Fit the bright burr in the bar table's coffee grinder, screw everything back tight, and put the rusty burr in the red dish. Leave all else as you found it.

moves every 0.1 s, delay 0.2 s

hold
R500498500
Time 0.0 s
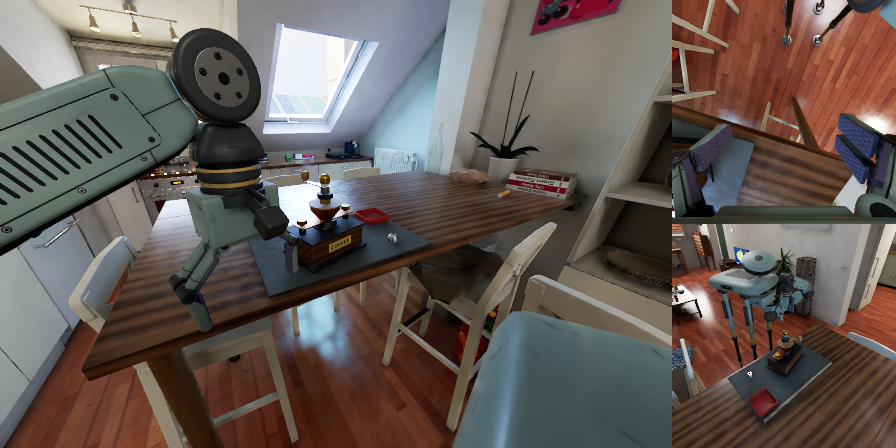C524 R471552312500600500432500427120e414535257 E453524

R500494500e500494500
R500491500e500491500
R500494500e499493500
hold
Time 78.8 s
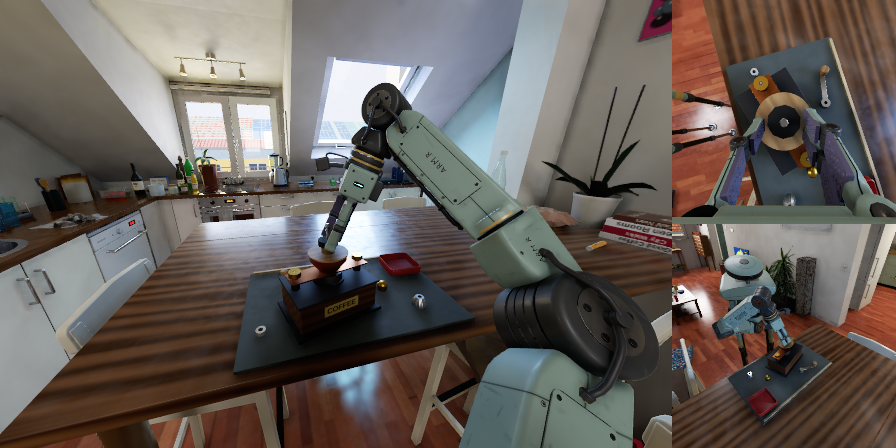C518 R498542356462593504511500599049e560544299 E513519

R497500496500556501500e505486478
R496500497500558501500e497493495
R495500498500557500500e489495509
R496499499500547500500e486494513
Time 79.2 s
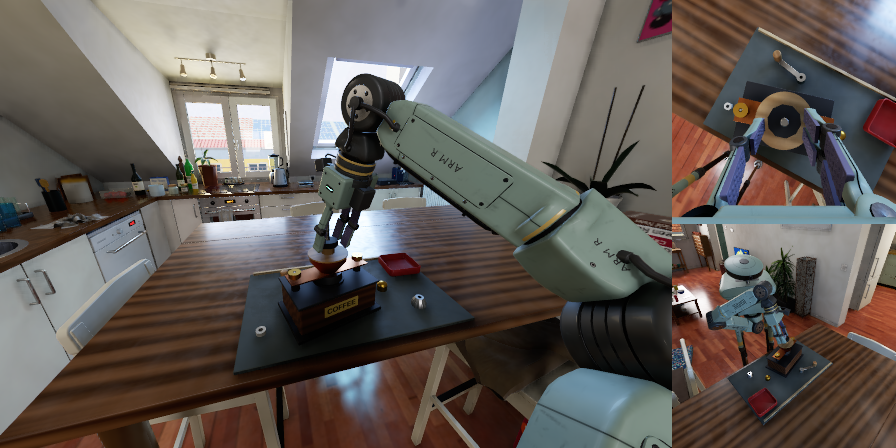C518 R497542354478593530580500559049e565536285 E513519

R497499500500535500500e487492509
R499500500500519500500
R499500500500507500500
hold
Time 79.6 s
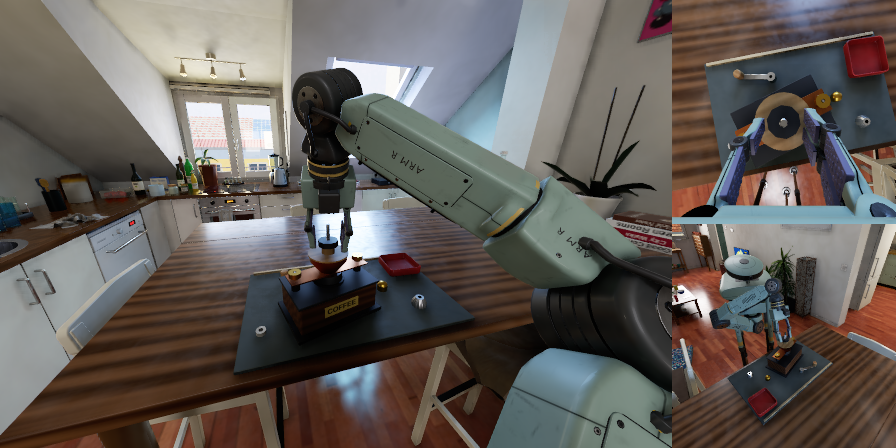C518 R495542354499593537600500502049e561534289 E513519

hold
R501501500500489500488
R502500500500477500500
R504500500500461500500
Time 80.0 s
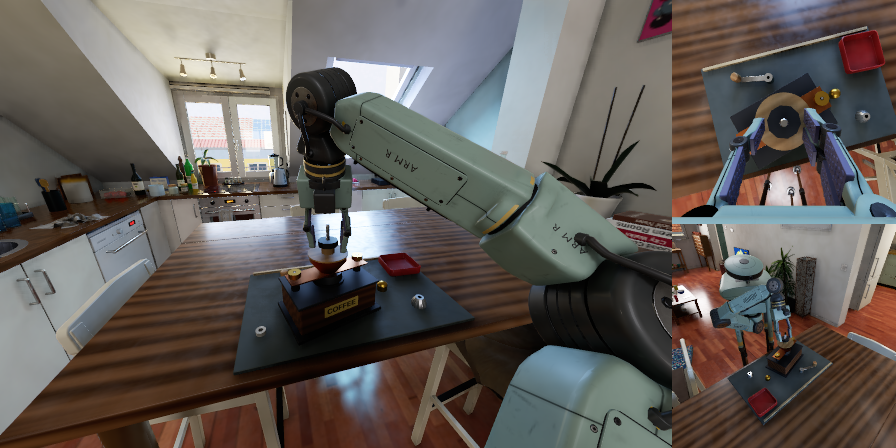C518 R495542354500593537600500501049e560533289 E513519

R505500501500448500500e511538523
R504501503499442500500e505531521
R504501504499441500500e498519517
R503501505500440500500e491510517
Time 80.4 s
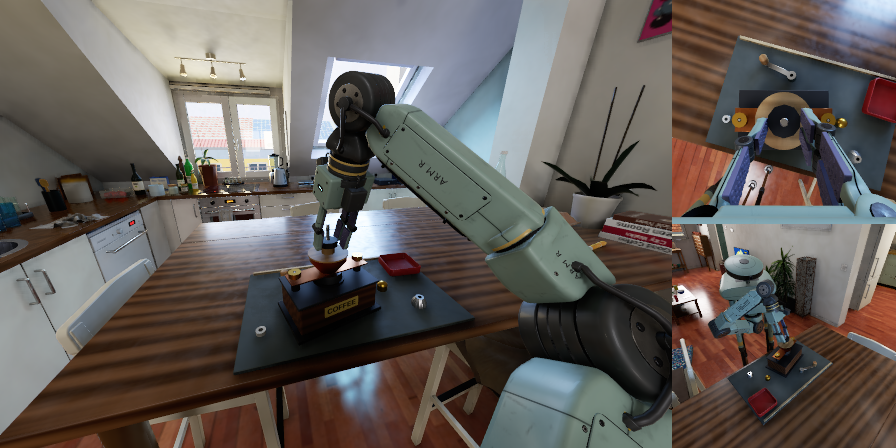C518 R497542354478593530581500559041e564544294 E513519

R501501505500443500500e485502517
R500501504500455500500e485493510
R500501502500472500510e491486500
R500501500500495500508
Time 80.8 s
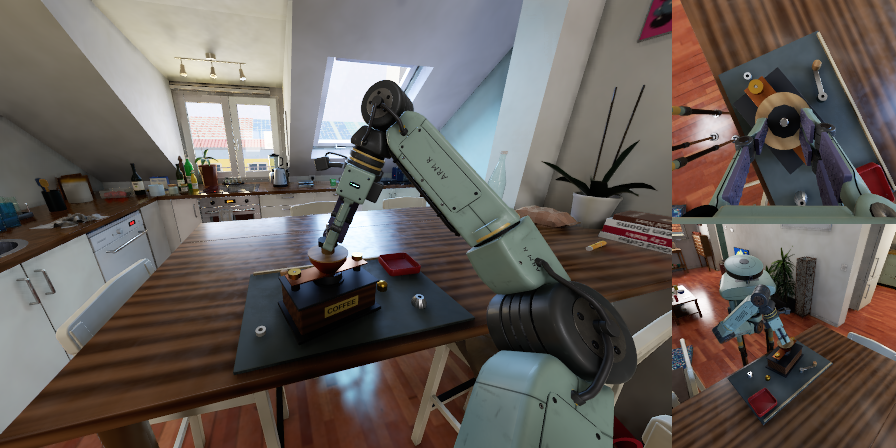C518 R498542356463593503509500600040e561549302 E513519

R500501498500516500500e510489481
R499500496500538500500
R499499495500552500500
R498499495500556500500e511479464
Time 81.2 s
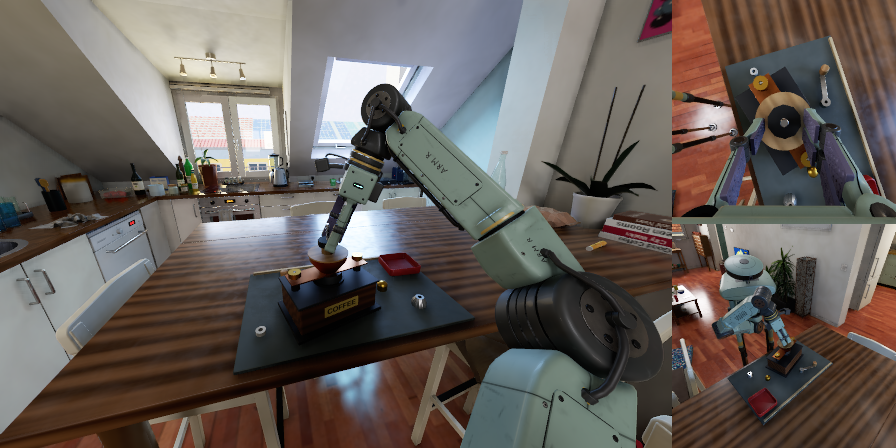C518 R498542356463593504512500599049e561544299 E513519

R497500496500557500500e504486479
R496500498500557500500e496494498
R495500499500556500500e489495510
R495499499500547500500e486494513
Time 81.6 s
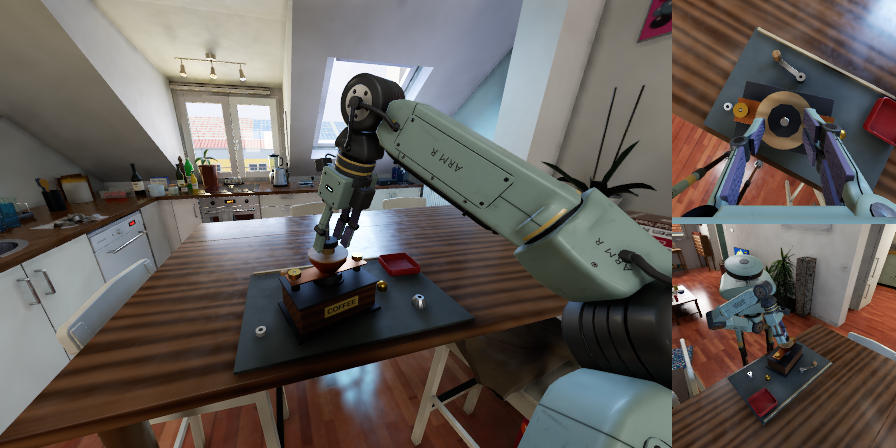C518 R497542354478593530581500559049e565536285 E513519

R497499499501532500489e488493508
R500500500500510500500
R501501500500488500500
R503500501499466500500
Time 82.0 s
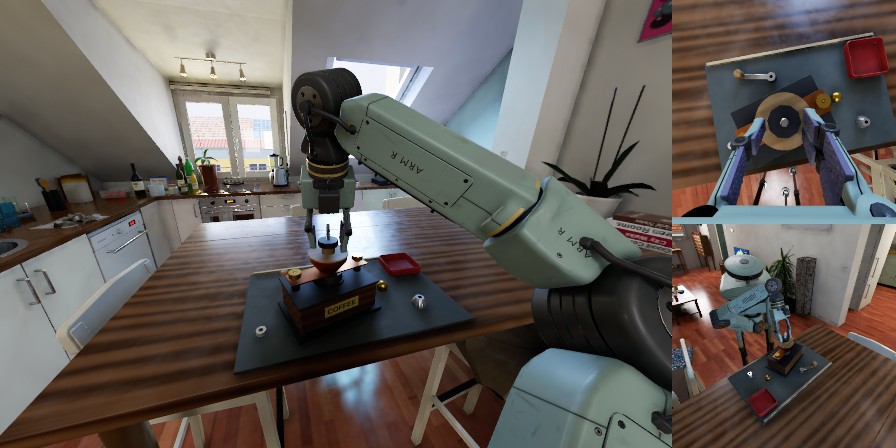C518 R495542354499593538600500504045e561534289 E513519

R504500502499450500500e512538522
R505501502500442501496e508535522
R504501503500441501500e501523518
R503501504500440500500e493510516
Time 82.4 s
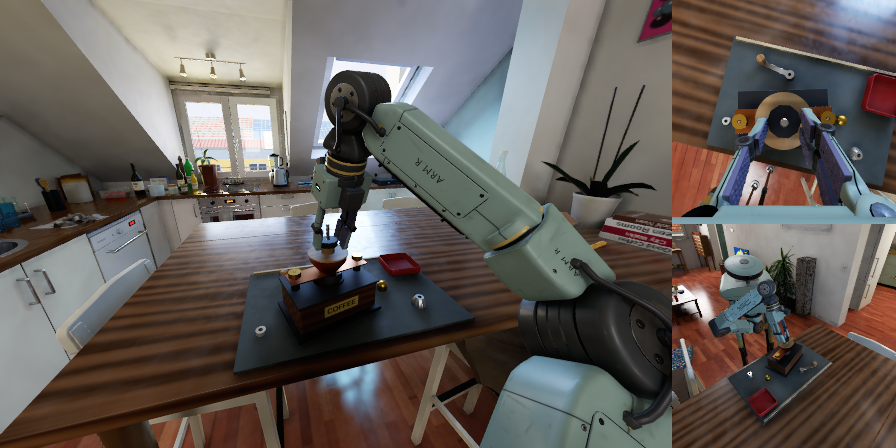C518 R497542354480593531583500555041e564543294 E513519

R502501505499442500500e486499514
R501500504500453500500e485494511
R500500502500467500510e488488504
R500500500500490500508e498487493
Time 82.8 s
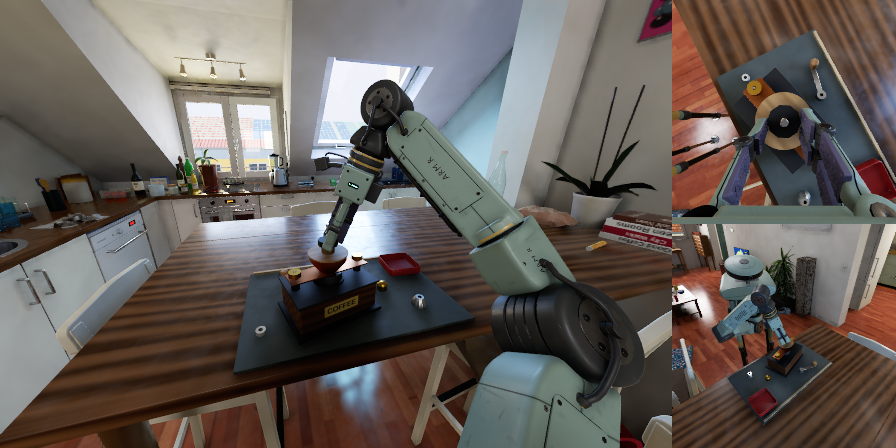C518 R498542356463593505513500599040e562548301 E513519

R500501498500511500500
R500500497500534500500
R499500496500550500500
R498499495500556500500e512477460
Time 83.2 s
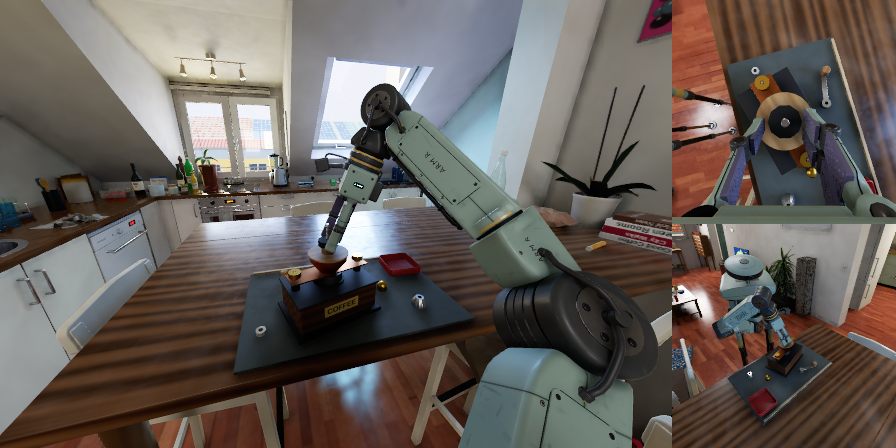C518 R498542356463593503509500600049e560544299 E513519

R497500496500558500500e505483474
R496500497500557500500e498492493
R495500498500556500500e491495507
R495499498501549500500e487495513
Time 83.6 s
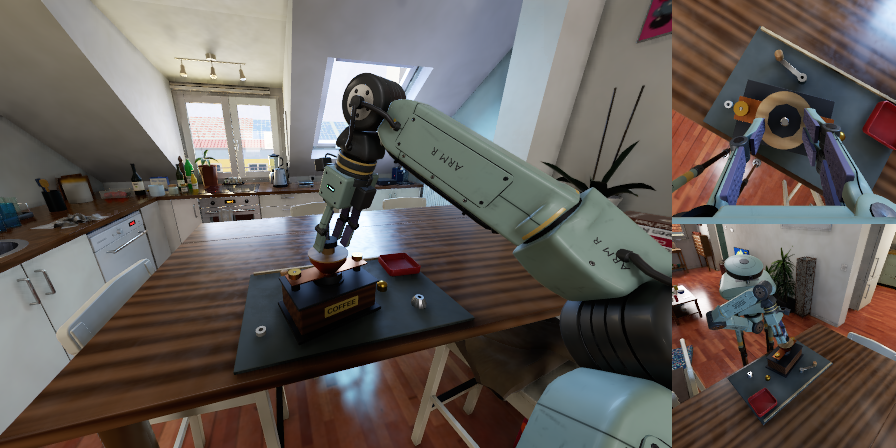C518 R497542354477593529578500562049e565536285 E513519

R497499500501535500500e487493509
R499500500500521501500
Re496498502
hold
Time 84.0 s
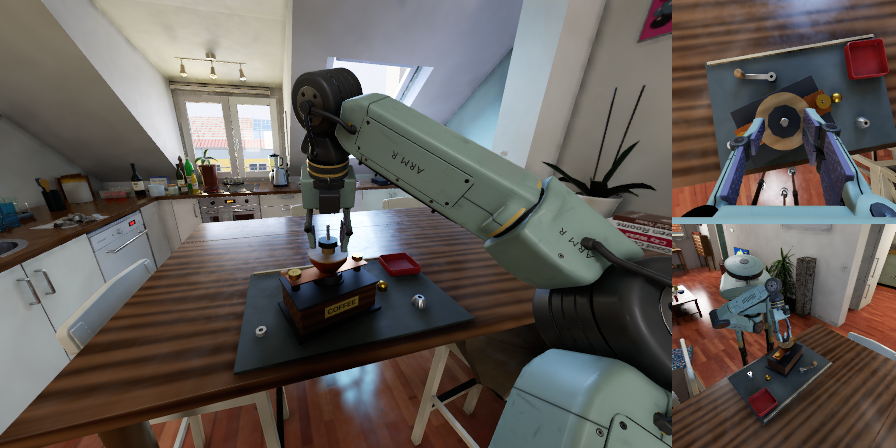C518 R495542354499593538600500504049e561534288 E513519

hold
R500500500500498500489
R501500501500490500500
R502500501500479499500
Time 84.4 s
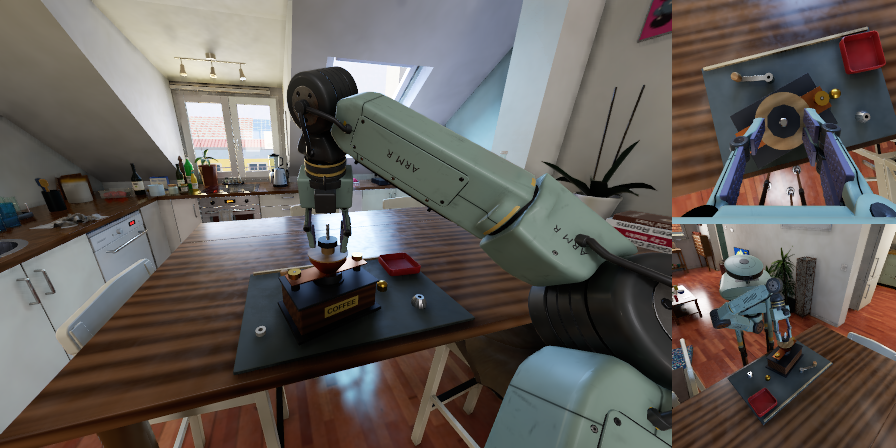C518 R495542354500593538600500500049e560533289 E513519

R503500502499463499500
R504500502499449500500
R504500503500443500500e506530520
R504500504500441500500e499520517
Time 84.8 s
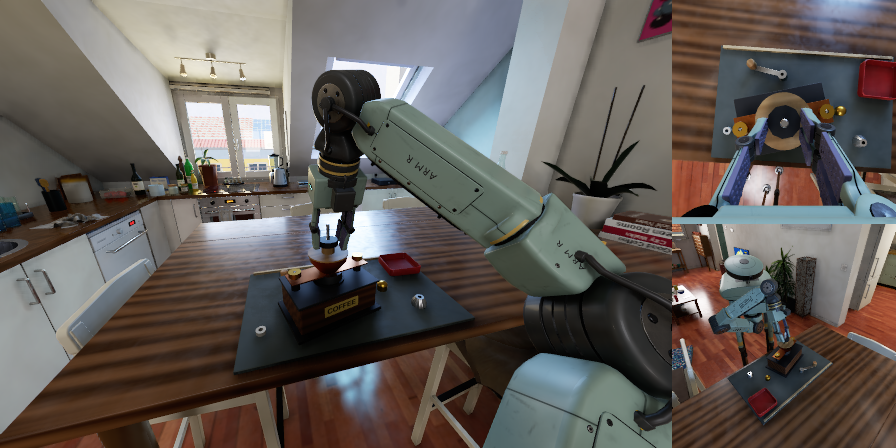C518 R496542354485593534592500540040e563539292 E513519

R503500504500442500500e492508515
R502500505500444500500e486499514
R501500504500456501500e486492509
R500500503500472501509e490487500
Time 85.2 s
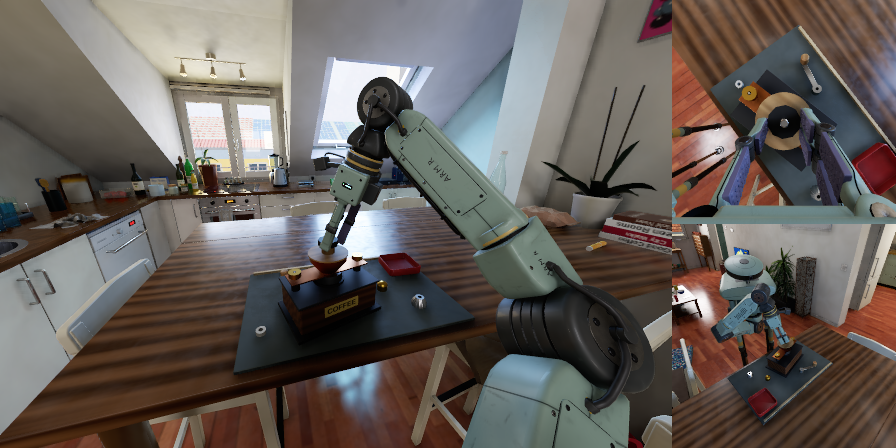C518 R498542356465593510528500596040e563548300 E513519

R500500501500494500500
R500500499500517499500
R500500496500538499500
R499500495501552500500
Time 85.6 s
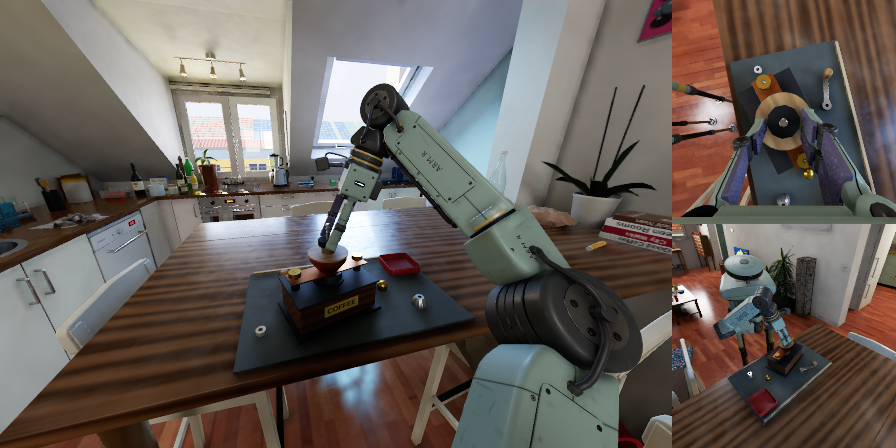C518 R498542356463593500500500600048e559544301 E513519

R498500495501557500500e512478461
R497500496500557500500e504486479
R495500497500557500500e496494498
R495500498501555500500e489492506
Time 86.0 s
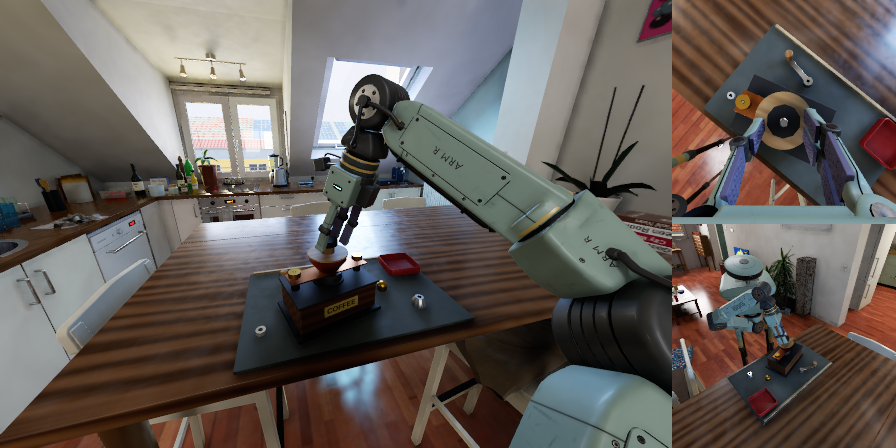C518 R497542355474593525568499573049e565537287 E513519

R496499499501546500500e486491507
R497499499500533501488e488495510
R499500500500511501500e496505511
R502501501500488500500
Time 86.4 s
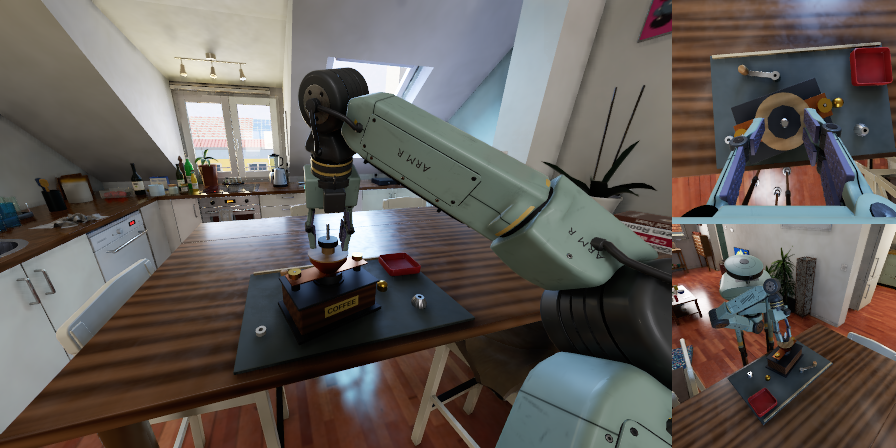C518 R496542354497593537599499510049e561533287 E513519

R504501501500466500500
R504500502499450500500
R505500503499443500500e506531521
R504500503500442500500e500522518
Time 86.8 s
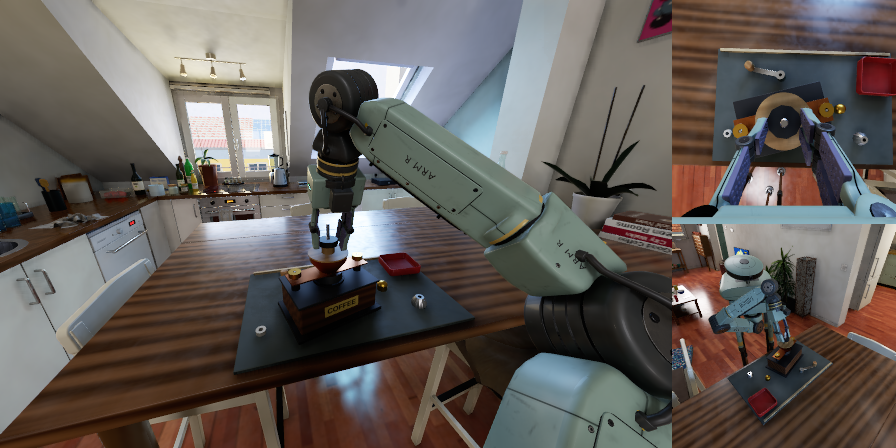C518 R496542354487593535593500537040e563539292 E513519

R503500504500441500500e494510515
R502500505500441500500e487499514
R501500504500453501500e485493511
R501500503500467501509e488488503
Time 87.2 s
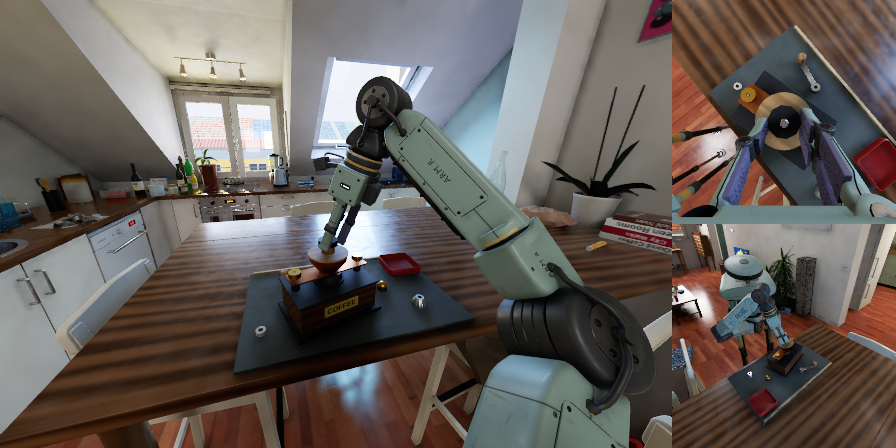C518 R498542355465593512533500595040e563549300 E513519

R500500501500490500500e498487492
R500500499500512500500
R500500496501534499500
R499499495501550499500
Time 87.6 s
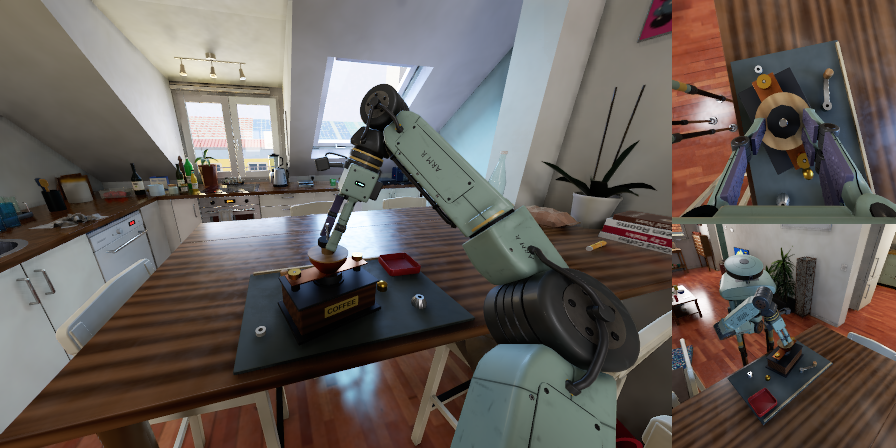C518 R498542356463593499498501600049e559544301 E513519

R498499495501557500500e513478460
R497500496500557501500e505486476
R496501497500557501500e498494495
R495500498500556500500e490493506
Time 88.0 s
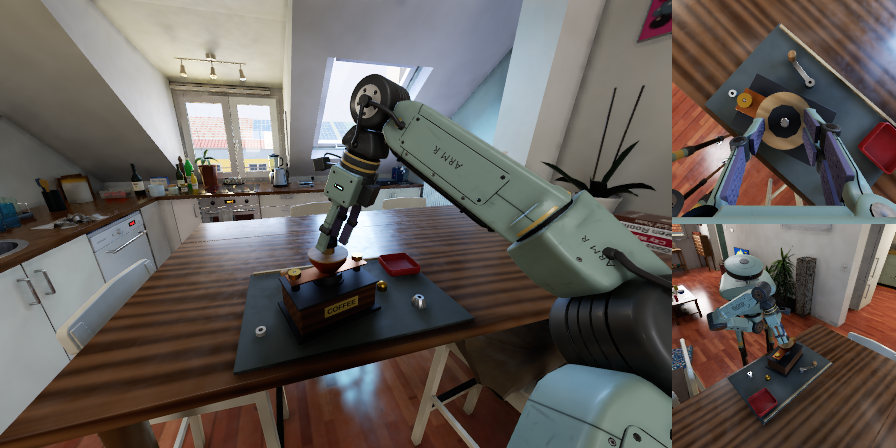C518 R497542355472593524565499576049e565537287 E513519

R496499499501548500500e486490508
R497499499501535500500e487493510
R499500500500521500500e491498509
hold
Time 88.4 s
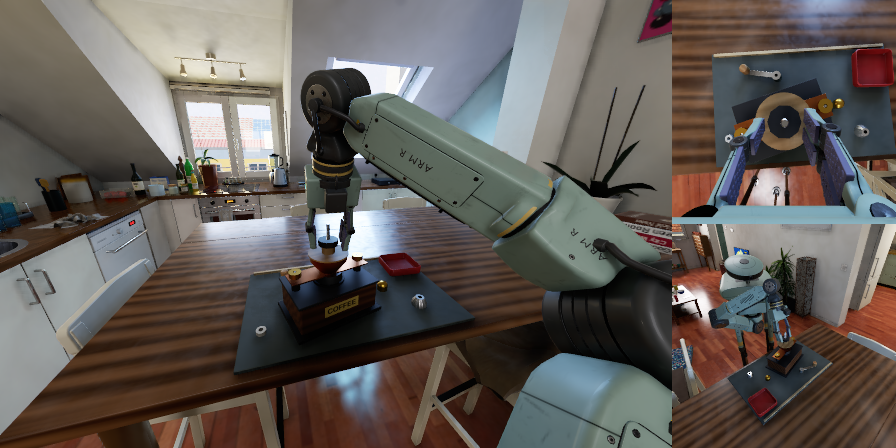C518 R496542354496593537599499512049e562534287 E513519

R500500500500502500500
hold
R500500500500500500488
R500501500500493500500
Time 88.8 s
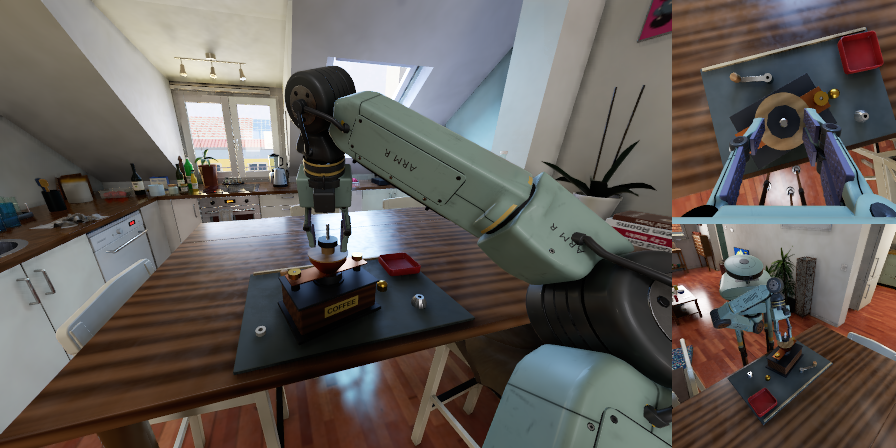C518 R495542354501593538600499499049e559533289 E513519

R501500501499483501500
R503500501499469501500
R504500502500453501500
R504500503500443501500
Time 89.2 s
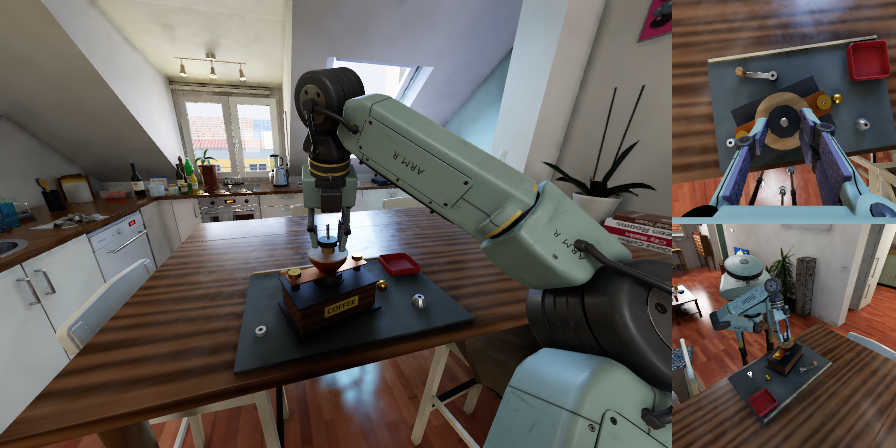C518 R496542354494593536599500516040e561535290 E513519

R503500504500440500500e501526520
R502500505500440500500e494511515
R502500505500441501500e488500513
R501500505501449501500e485495512
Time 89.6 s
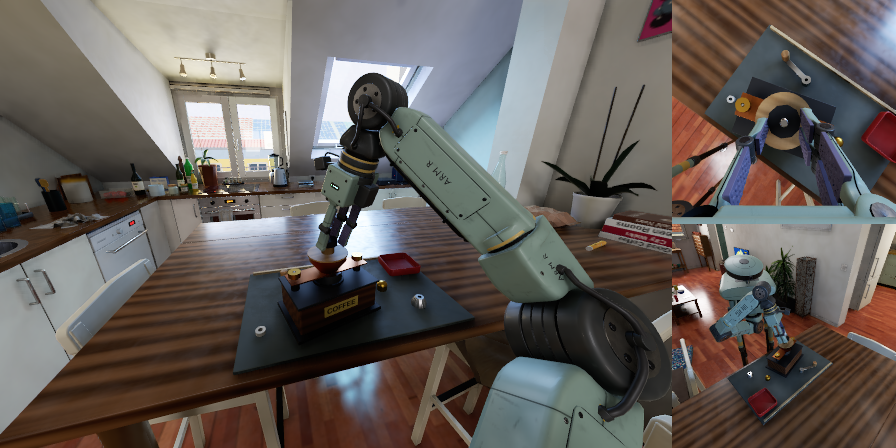C518 R497542355469593520556500583039e564548298 E513519

R500500504501463501509e487489505
R499500501501486500500e496486494
R500500499501508500500
R500499497500530499500
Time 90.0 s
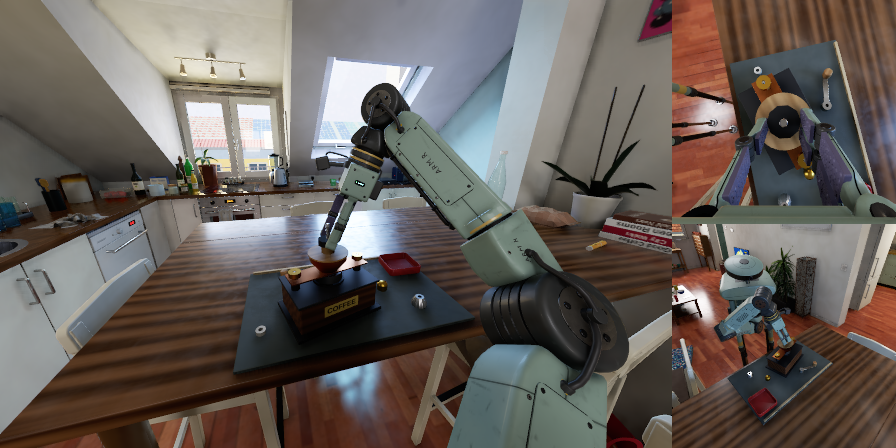C518 R498542357462592497495501600043e559546302 E513519

R500499496500547500500
R498500495500555500500
R497500495500558500500e508482470
R496500497500556500500e499493494
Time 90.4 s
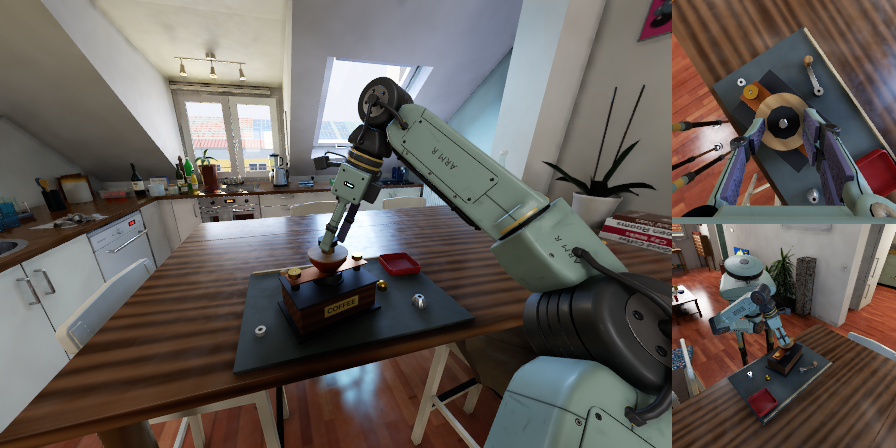C518 R498542355466593516543500590048e563540292 E513519

R495500498501557500500e492495506
R496500499500551500500e486490507
R497499499500538500500e486492508
R499500500500520500489e492501511
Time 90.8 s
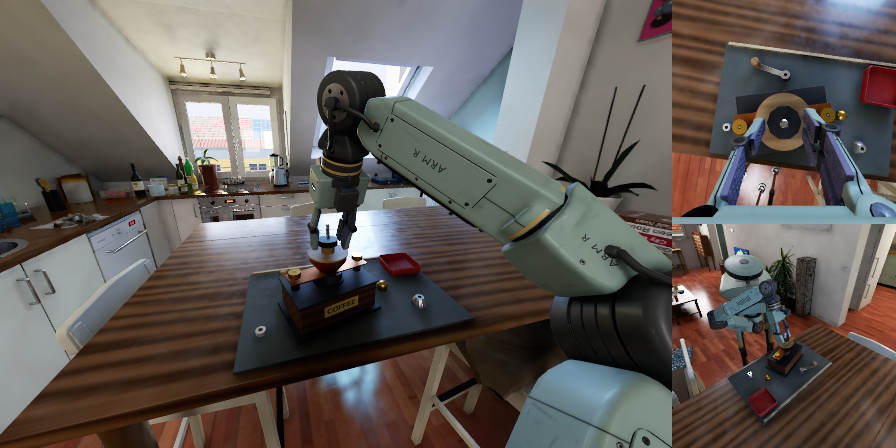C518 R496542354489593536596500529048e564535286 E513519

R500500500500497500500
R502500500500475500500
R504500501500456501500
R504500503499445501500
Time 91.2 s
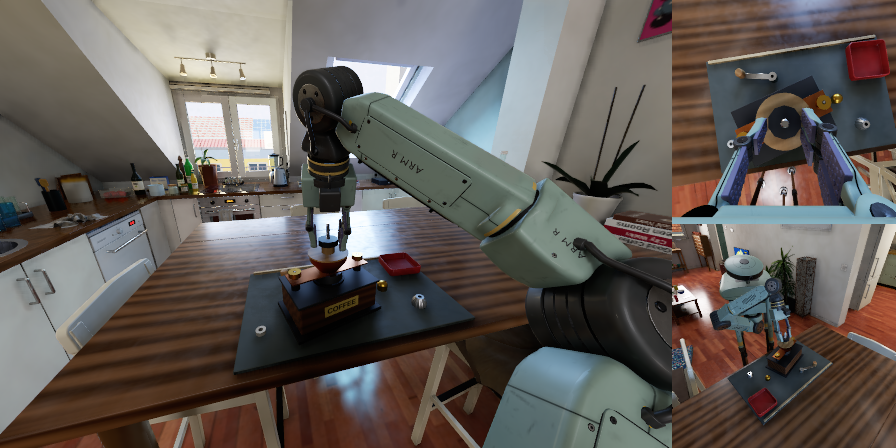C518 R495542354495593537599500514040e560535290 E513519

R504500504500440500500e503527520
R503501504500441500500e496513515
R502501505500441500500e489503514
R501500505500447500500e484496513
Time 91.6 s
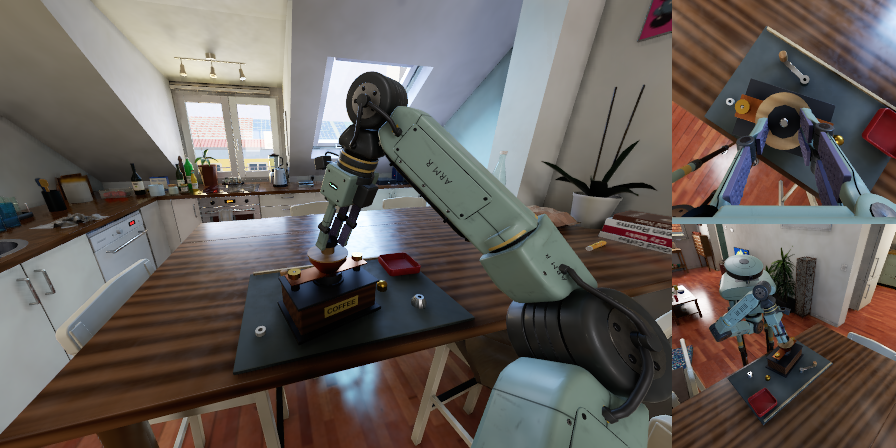C518 R497542355470593522559500581038e564547297 E513519

R500500504501460500500e486490506
R499500502501481500511e495488495
R499500500501504500500
R500500498501526500500
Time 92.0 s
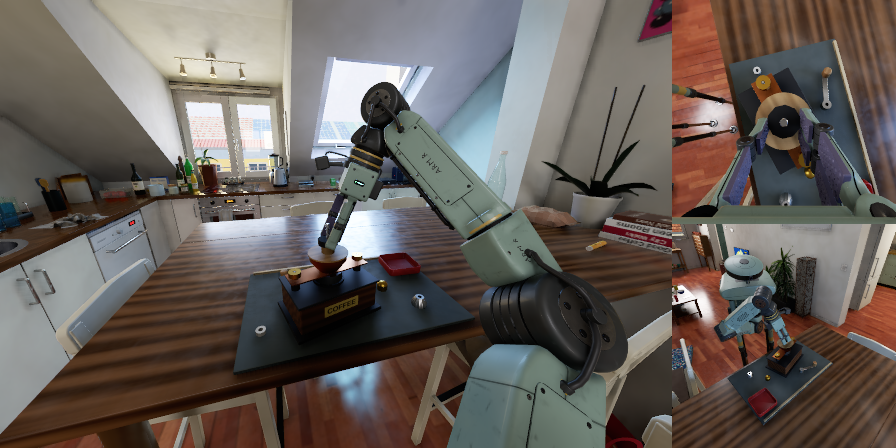C518 R498542356462593498495501600038e559546302 E513519

R500500496500544500500
R499499494500554500500
R497500495500557500500e508479466
R497500496500556500500e501491489
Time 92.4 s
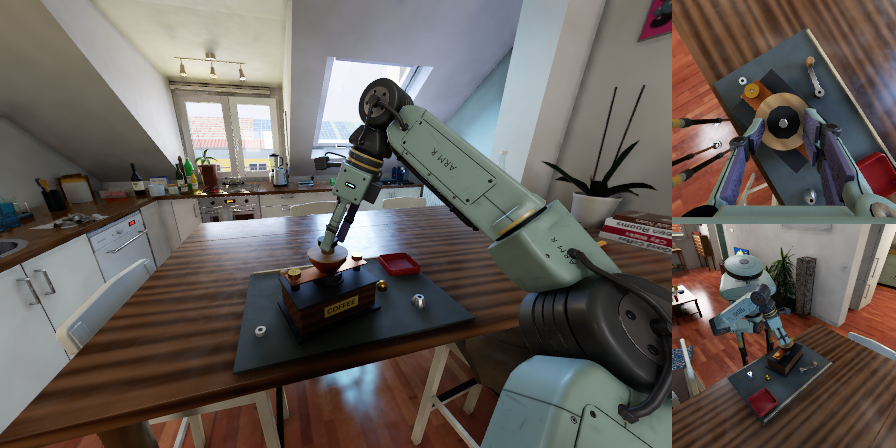C518 R498542355466593514540501592049e563541293 E513519

R496500498500556500500e493496505
R495500499500553500500e487490506
R496500499500541500500e486491508
R498499500500527500500e489496510
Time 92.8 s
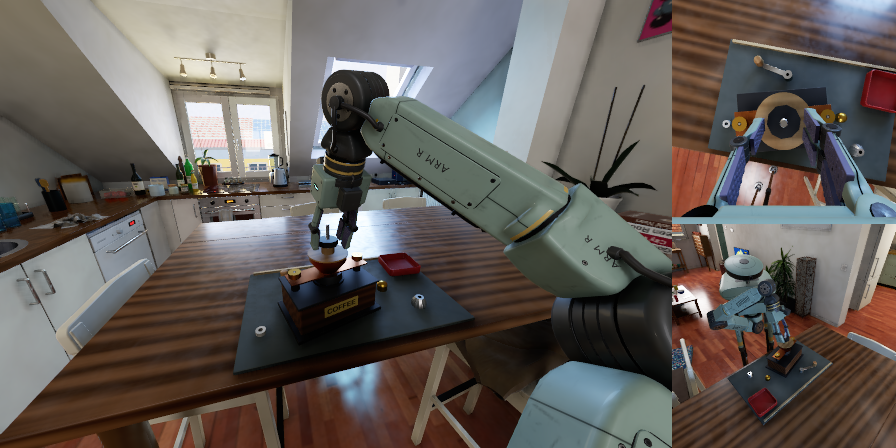C518 R496542354488593535595500533049e564535286 E513519

R500500501500514500500
hold
R500500499
hold
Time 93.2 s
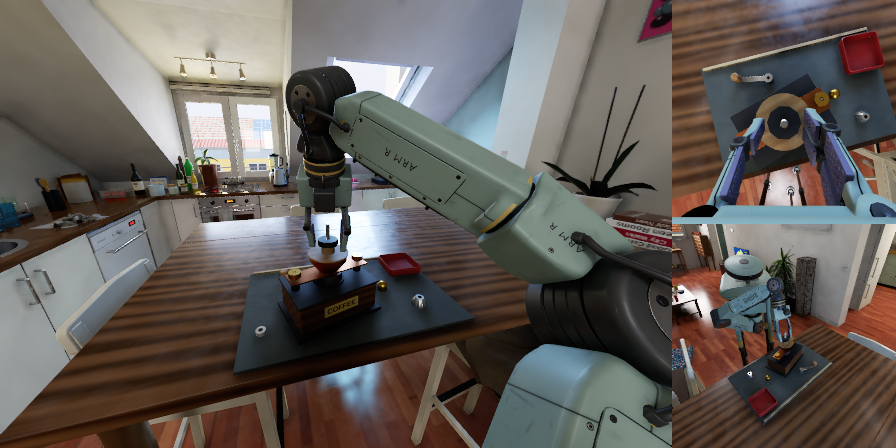C518 R495542354501593537600500499049e559533289 E513519

R500500500500496500488
R501500500500487501500
R502501500500476501500
R504501501500459500500
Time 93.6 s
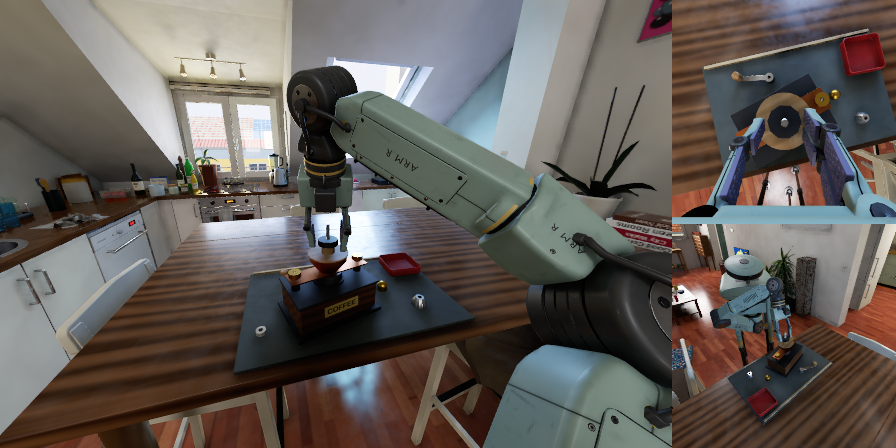C518 R495542354499593537600500504047e560533289 E513519

R504500502500446500500e509538525
R504501503500442500500e504529521
R503501504500441500500e497515515
R502501505500441500500e490504514
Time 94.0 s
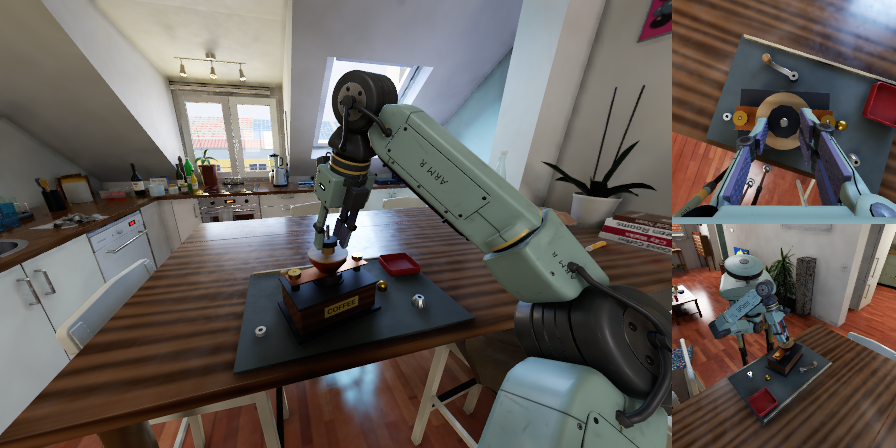C518 R497542354476593529578501563039e564545295 E513519

R501501505500445500500e484498514
R500500503501457500500e485491509
R499500502501475500510e491487499
R499500500501499500500
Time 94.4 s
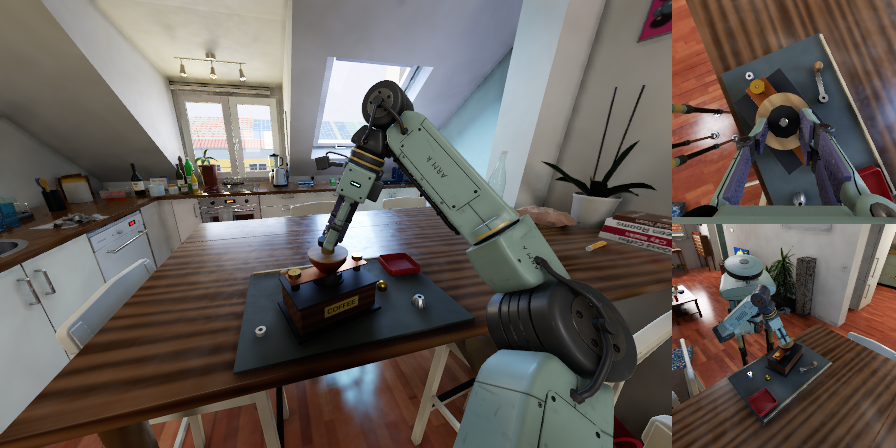C518 R498541356462592502507501600039e561548302 E513519

R499500498501521499500
R499500496500541499500
R499500495500554500500
R498500495500558500500e512478462
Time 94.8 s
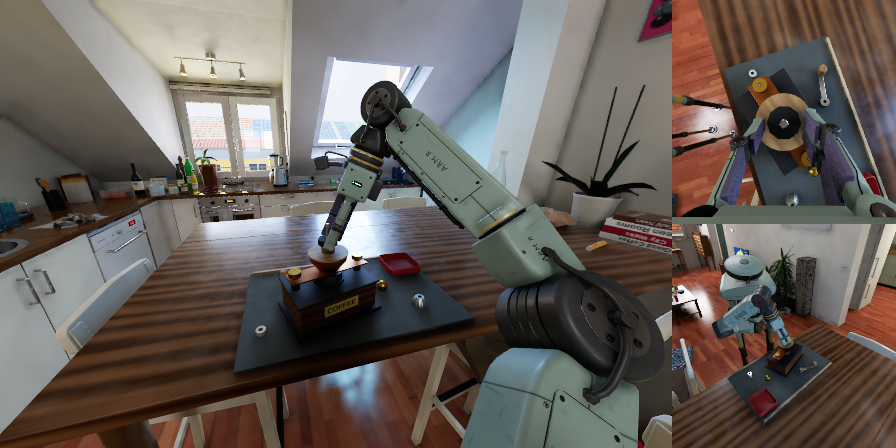C518 R498542356463593505515500599049e560543298 E513519

R497500496500557500500e503489484
R496500498500558500500e495495501
R496500499500556501500e488494510
R496499499500543501500e486492509
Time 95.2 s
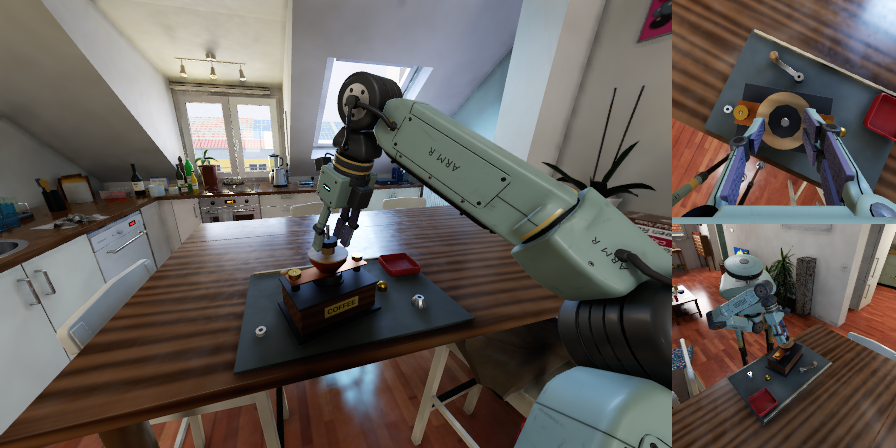C518 R497542354480593531584500554049e565536285 E513519

R497499499500527500488e489495507
R500500500500504500500
R502500500500482500500
R504500501500461500500
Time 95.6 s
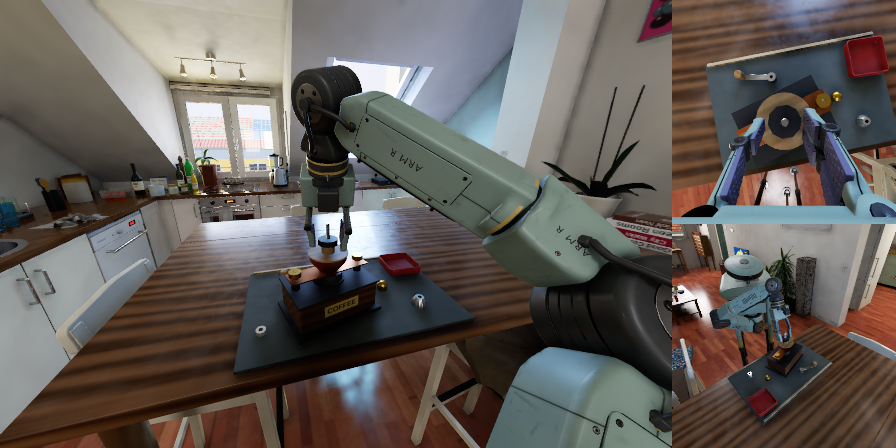C518 R495541354498593537600500504046e560533289 E513519

R504500502500447500500e510538524
R504500503500441500500e505531521
R503501504500441500500e498516516
R502501504500441500500e491506515
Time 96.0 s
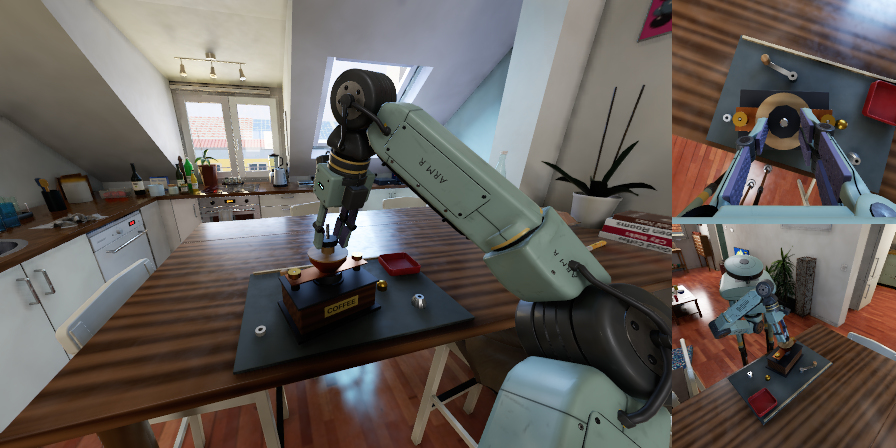C518 R497541354477593530579500561039e564544295 E513519

R501500504500444500500e485498514
R500500504500457500500e485491509
R499500502501473500510e490486500
R499500501501497500500
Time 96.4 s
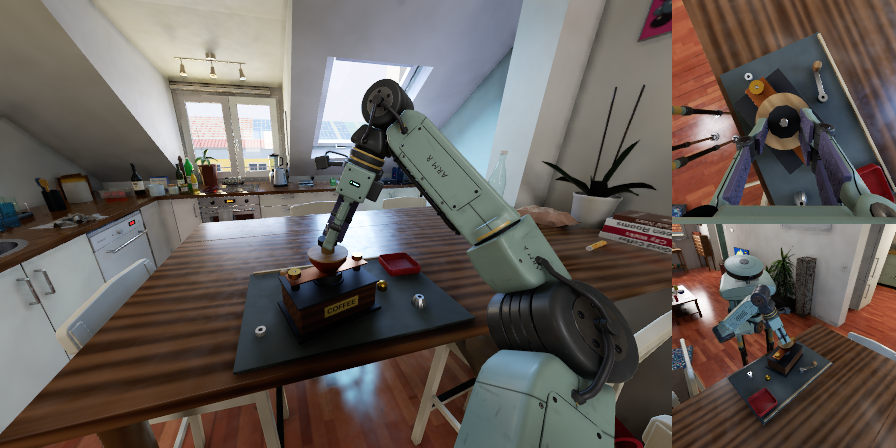C518 R498541356462593503509501600039e561548301 E513519

R498499500500518500500
R498498499500539499500e515483469
R498498499500553499500
R497498499500559500500e510481469
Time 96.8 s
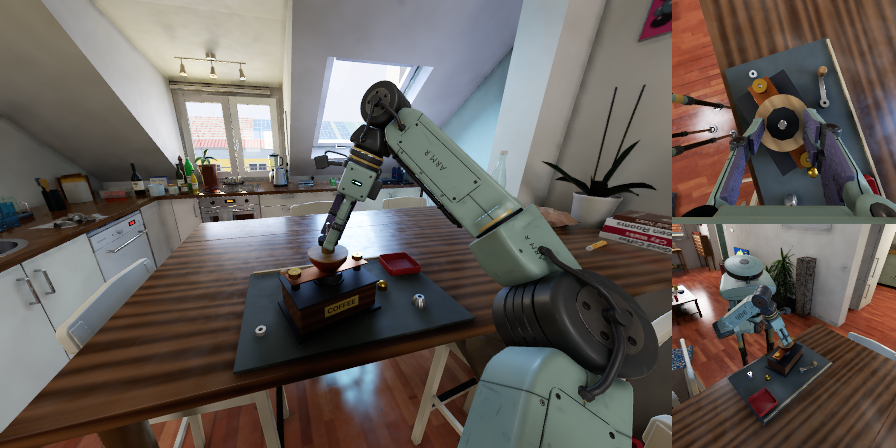C518 R497541357462593504513501599049e560544299 E513519

R497498500500560500500e502494491
R497498501500559500500e494496504
R497498500500556500500e487488503
R497498499501544500500e486488504
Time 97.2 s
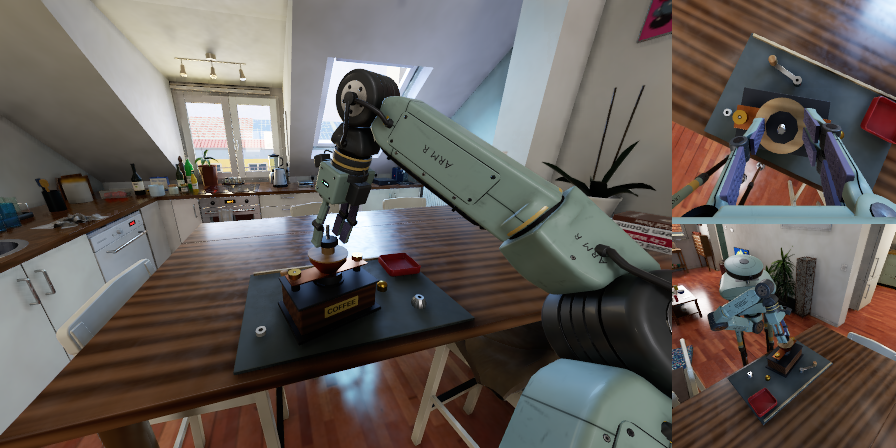C518 R496541356480593531583500555049e564537288 E513519

R498499499501529500500e489496508
R500499500500515501500
hold
R500500500
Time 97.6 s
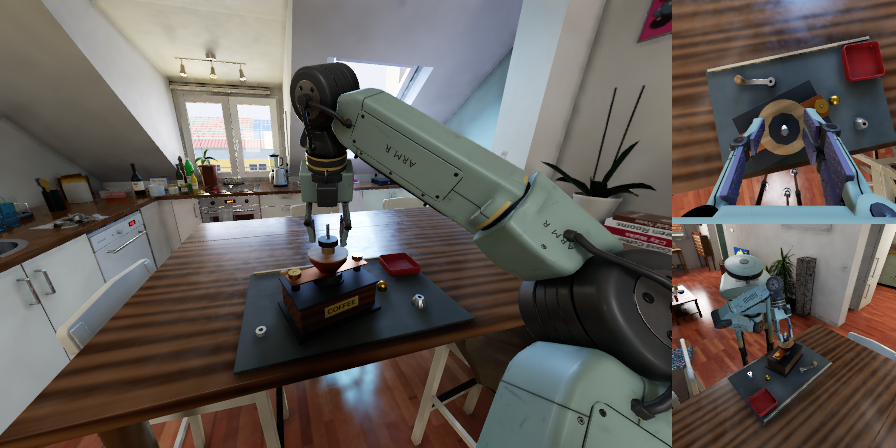C518 R495540356499593538600500501049e558533290 E513519

hold
hold
R500500500500500500480
hold
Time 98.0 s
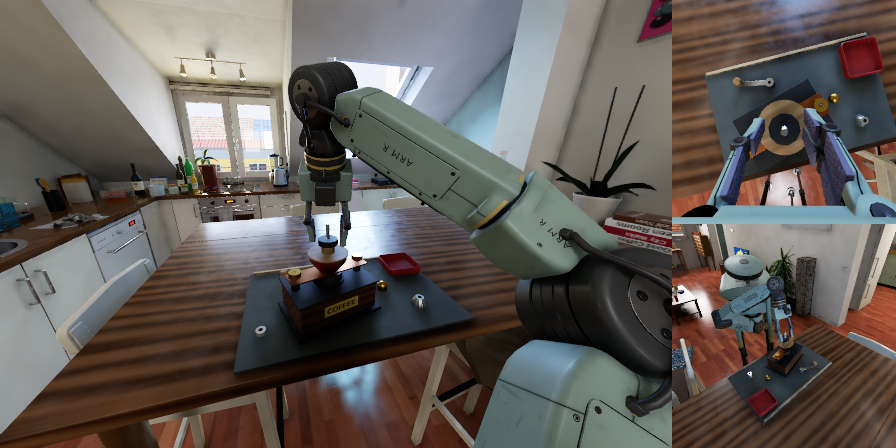C518 R495540356499593537600501500049e558533291 E513519

hold
hold
hold
hold
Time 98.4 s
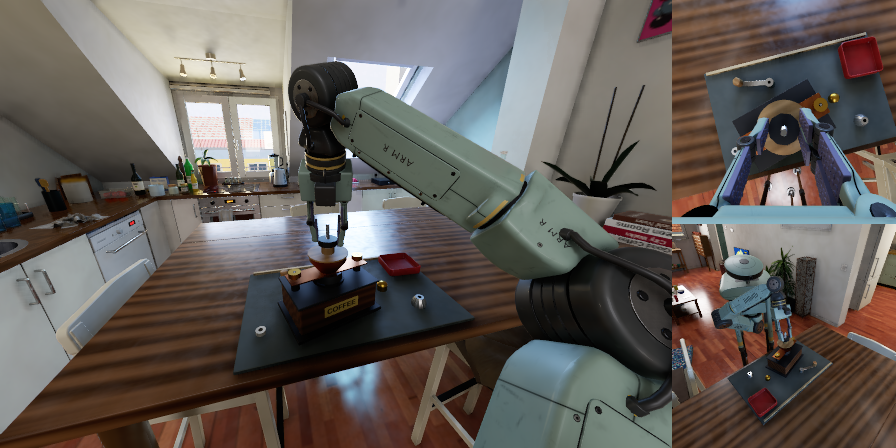C518 R495540356499593538600501500038e558533291 E513519

hold
hold
hold
R500499500500498499500
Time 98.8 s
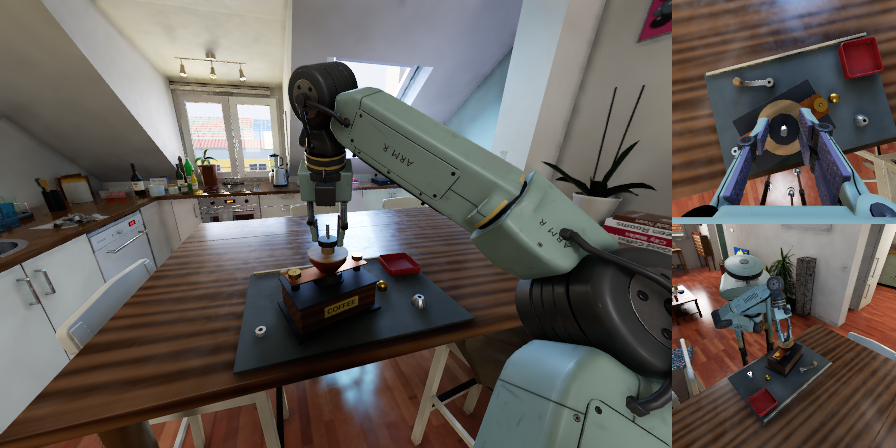C518 R495540356500593538600501500037e558533291 E513519

R500497500500496499500
R500497500500494499500
R500497500500492499500
R500496500500491499500
